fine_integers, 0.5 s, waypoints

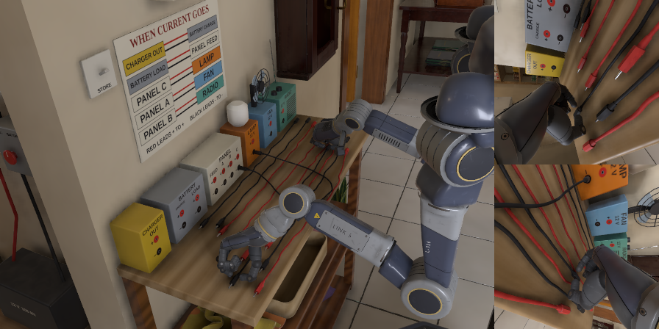R 474 -324 6, 0 -55 -84, 100 1 0, 8, tips 17 30 106, 18 64 108, 7 44 74, -10 40 66, -21 39 59. L 475 308 6, 0 54 -84, -100 0 1, 8, tips 18 -30 106, 18 -63 108, 6 -44 74, -10 -40 66, -21 -39 59. Base. Camera 61 919 757, 43 -74 -52, -88 -46 -7
47420,-32418,573,18873,19001,-5611,808,1709,3043,10612,1791,6351,10822,665,4351,7390,-986,3998,6593,-2126,3894,5934,47454,30831,589,-18918,19005,5663,830,1798,-3026,10626,1765,-6331,10790,640,-4381,7439,-986,-4003,6614,-2120,-3917,5938,0,0,0

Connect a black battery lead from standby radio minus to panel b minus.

47456,-32480,-137,18781,19057,-5548,768,1650,2941,10521,1840,6381,10828,665,4336,7354,-992,3997,6606,-2103,3890,5927,47494,30899,-226,-18842,19041,5615,768,1851,-3060,10650,1753,-6298,10732,636,-4356,7413,-995,-4037,6517,-2094,-3909,5943,-4,-49,-5
